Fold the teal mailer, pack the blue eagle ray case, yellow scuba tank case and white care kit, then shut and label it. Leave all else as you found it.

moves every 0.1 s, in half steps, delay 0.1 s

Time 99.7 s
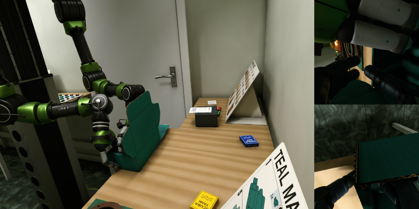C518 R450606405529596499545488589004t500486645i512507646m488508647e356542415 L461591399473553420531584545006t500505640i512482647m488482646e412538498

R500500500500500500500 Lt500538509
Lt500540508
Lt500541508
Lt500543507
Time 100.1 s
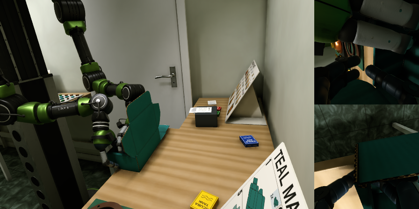C518 R450606405529596498545488589005t500486645i512507646m488508647e356542415 L461591399473553420531584545008t500507641i512482647m488482646e412538498

L496524502t500543507
hold
Lt500542507
hold
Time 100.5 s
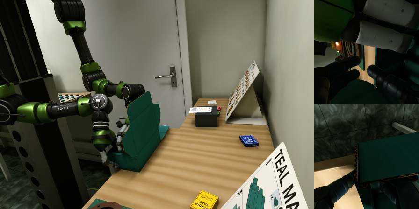C518 R450606405530596498545488589005t500486645i512507646m488508647e356542415 L461590399473553420531584545010t500509641i512482647m488482646e412538498

Ri500493497m500491496
Rt500504498i500497498m500496498
Rt500499500i500501500m500501500
Rt500498500i500502500m500502500
Rt500497500i500503500m500503500
R501500497t500497500i500503500m500503500
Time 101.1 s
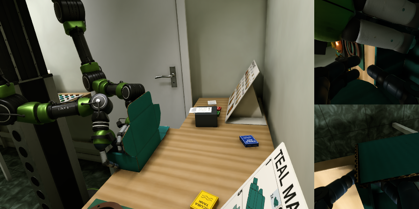C518 R450606405529596498545488589009t500484645i512509646m488511647e356542415 L461590400473553420531584545010t500509641i512482647m488482646e412538498

Rt500495500i500508500m500508499
Rt500497500i500508500
Rt500500501
Rm500502500
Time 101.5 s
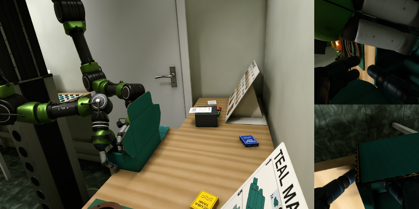C518 R450606405529596498545488589020t500480645i512516646m488517646e356542415 L461590399473553420531584545010t500509641i512482647m488482646e412538498

Rt500501500
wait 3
R502502499
hold
R504504498
R505504497501500502500
hold
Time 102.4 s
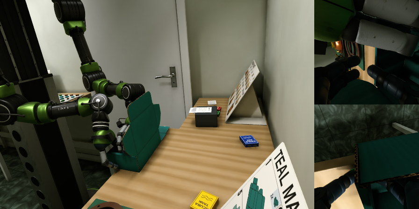C518 R450606405529596499545488589020t500481645i512518646m488519646e356542415 L461590399473553420531584545010t500509641i512482647m488482646e412538498

hold
hold
R497508499t500503500i500497500m500496500 L496516500
R495514498t500504499m500497499 L496506500
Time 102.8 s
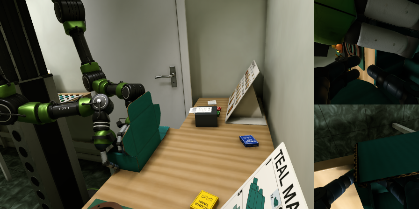C518 R450606405529596499545488589020t500481645i512518646m488518646e357542415 L461590399473553420531584545010t500510641i512482647m488482646e412538498

R495514498t500502500i500498500m500497500 L496498500
Rt500504499i500497499m500496499 L496496502t500539505
Rt500509497i500493498m500492498 L498502501t500535504
Rt500510496i500492498m500492497 L499508503
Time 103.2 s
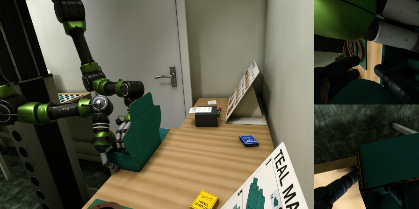C518 R450608405529596499545487588013t500485645i512516646m488514646e356542415 L461587399473554420531584545023t500522646i512482647m488482646e412539498

Rt500506498i500494499m500497499 Lt500528502
Rt500504499m500497499 Lt500526502
Rt500503499i500498500 Lt500525502
Rt500505498i500497500m500496499 Lt500524502
Rt500512495i500492498m500491497 Lt500523502
Rt500519490i500486495m500485493 Lt500522502
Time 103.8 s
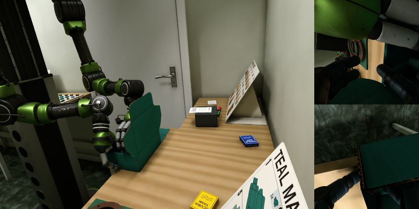C518 R450608405529596499545487588008t500487644i512513645m488512645e356542415 L461586399473554420531584545025t500524646i512482647m488482646e412539499

Lt500521503
Rt500518491i500490497m500484493 Lt500520503
Lt500519503
Ri500491497 Lt500519503
Lt500518502
L499512503499500498500t500521502i500497499m500497500
L503504516496500493500t500521502
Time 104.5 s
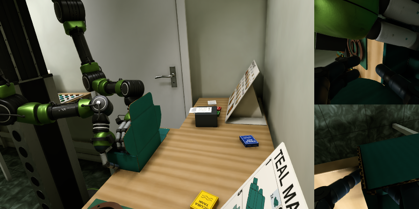C518 R449608405529596499545487589004t500489643i512509644m488511645e356542415 L461587399473554420531583546023t500523647i512482647m488482646e412539499

L510498529490498485500t500522501i500496499m500496500
R500502500 L516510541482498478500t500523500i500495500m500495500
R497500499 L522520540476496469500t500502499
L526532530475496468500t500487498
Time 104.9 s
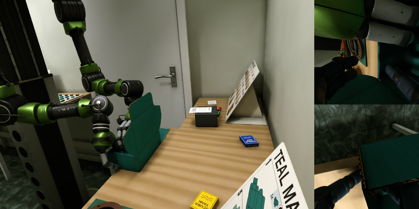C518 R450608404529596499545487589004t500489643i512509644m488511645e356542415 L463587403477552418537583542047t500542648i512478646m488478646e409540503

L528532515476494469500t500484498
Rt500515493i500493498m500486494 L522524505483496479500m500499500
R500500500t500511495i500496499m500489495 Lt500495499
Li500499500
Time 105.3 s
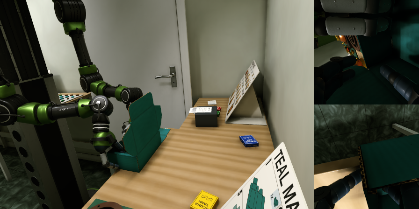C518 R449608404529596499545487589004t500489643i512510644m488511645e356542415 L468592406487543411550581532036t500528646i512476646m488475646e404541509

hold
hold
R498500501t500510496i500498500m500491496
R496500502t500507498i500500501m500493498 L499500498
R495500503t500505498i500502501m500495498 L501500497
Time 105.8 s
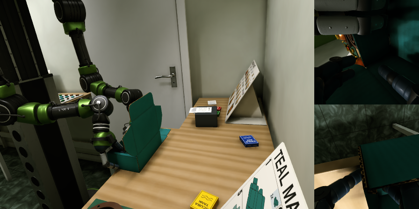C518 R449608404529596499545488589005t500489644i512510644m488511645e356542415 L468593406488542410551580531035t500527645i512475646m488475646e403541509

R493500504t500503499i500503502m500496499 L503500496
Rm500494498 L504500498
R493502504t500502499m500495498
R493502504t500503499m500494498 L503498501
